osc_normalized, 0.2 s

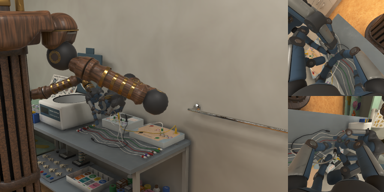R 508 -17 231, 1 71 -70, 71 49 50, 44, tips 0 -32 179, 32 0 179, 0 32 178, -32 0 179. L 510 9 200, -1 -71 -71, -100 1 0, 0, tips 0 7 163, 116 0 177, 0 -8 164, -116 0 177. Base. Camera -650 -1413 755, 71 66 -24, 68 -73 -1

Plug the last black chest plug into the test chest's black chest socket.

[0.000, 0.000, 0.000, 0.000, 0.000, 0.000, 0.58, 0.000, 0.020, -0.001, -0.021, 0.000, -0.001, 0.000, -0.015, -0.001, 0.021, 0.000, -0.001, 0.000, 0.000, 0.000, 0.000, 0.000, 0.000, 1.00, 0.000, 0.000, 0.000, 0.000, 0.000, 0.000, 0.000, 0.000, 0.000, 0.000, 0.000, 0.000, 0.000, 0.000, 0.000]
